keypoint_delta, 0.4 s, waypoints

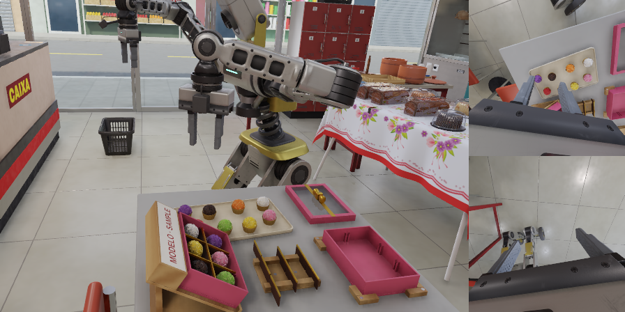R -385 213 1413, 0 100 0, -51 0 86, 110. L -50 283 775, -1 100 1, 96 1 -27, 47. Camera 455, 2 38 93, 100 -6 0

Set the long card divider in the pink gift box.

R500500500 L562526400489500517514501481
